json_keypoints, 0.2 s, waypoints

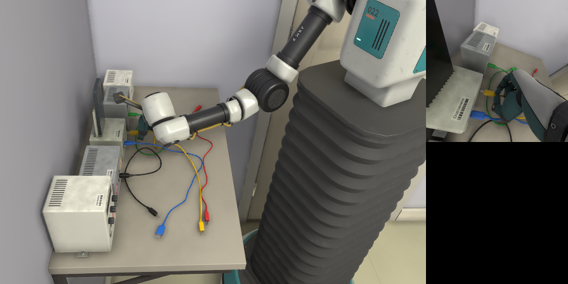R 493 -351 36, 26 -16 -95, -57 -82 -1, 0, tips 17 39 107, 19 54 108, 7 44 65, -10 42 57, -21 41 52. Base. Camera 797 494 786, -42 -63 -65, -87 49 9
{"arm": {"points": [462.6, -331.2, 150.4, 499.1, -342.4, 36.2, 487.8, -358.9, 36.0], "thumb": [16.6, 38.6, 106.6], "index": [19.1, 54.1, 108.2], "middle": [6.5, 44.0, 64.9], "ring": [-10.1, 42.4, 57.0], "little": [-21.5, 41.4, 52.0]}, "base": [0.0, 0.0, 0.000]}

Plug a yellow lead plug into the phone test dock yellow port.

{"arm": {"points": [463.5, -332.9, 147.3, 503.4, -344.9, 34.3, 492.2, -361.4, 33.8], "thumb": [17.7, 44.0, 103.8], "index": [19.8, 49.0, 105.4], "middle": [6.5, 44.0, 65.0], "ring": [-10.2, 43.1, 56.3], "little": [-21.4, 41.4, 51.3]}, "base": [-0.2, 0.0, -0.001]}
